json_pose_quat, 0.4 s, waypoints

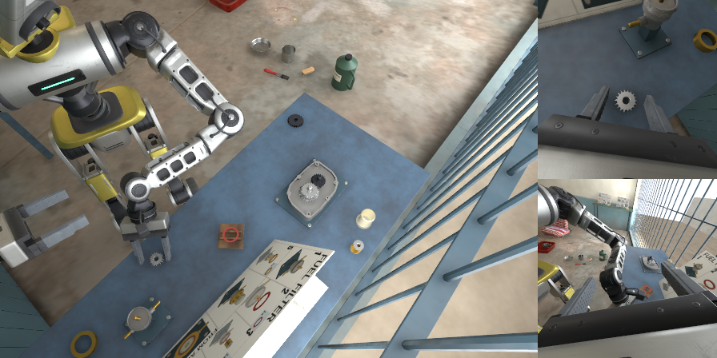R 428 -56 316, -23 94 -24, 87 31 38, 110. L 486 4 29, 60 -23 -77, -36 -93 0, 60. Base. Camera 821 162 905, -40 23 -89, 48 88 1
{"right": {"position": [0.428, -0.056, 0.316], "rotation": [0.397, -0.351, -0.706, -0.470], "gripper": 0.110}, "left": {"position": [0.486, 0.004, 0.029], "rotation": [0.061, 0.925, -0.170, 0.335], "gripper": 0.060}, "base": [0.000, 0.000, 0.000]}

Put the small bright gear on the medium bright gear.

{"left": {"position": [0.486, 0.003, 0.018], "rotation": [0.062, 0.924, -0.171, 0.335]}}
